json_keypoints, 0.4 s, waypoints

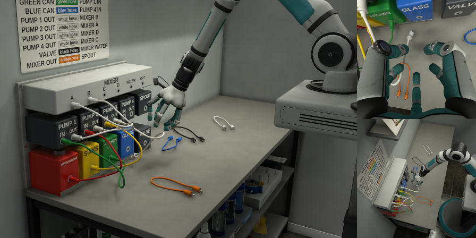R 650 -6 181, 40 20 -89, -76 -47 -45, 56, tips 0 -36 147, 34 -11 146, 21 29 147, -21 29 147, -34 -11 147. Base. Camera -117 1256 641, 46 -84 -29, -87 -49 3
{"arm": {"points": [602.0, -30.3, 288.1, 679.3, 11.3, 197.8, 621.2, -24.2, 163.9], "thumb": [0.0, -36.3, 146.8], "index": [33.9, -11.1, 146.4], "middle": [20.8, 29.4, 147.0], "ring": [-21.0, 28.9, 146.8], "little": [-34.4, -10.9, 146.6]}, "base": [0.0, 0.0, 0.000]}

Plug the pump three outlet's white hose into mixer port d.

{"arm": {"points": [578.7, -79.1, 233.3, 669.3, -24.0, 165.5, 606.0, -24.7, 123.1], "thumb": [0.0, -36.4, 146.8], "index": [34.0, -11.0, 147.2], "middle": [20.8, 29.5, 147.0], "ring": [-21.6, 28.9, 146.8]}, "base": [0.1, -0.1, 0.000]}
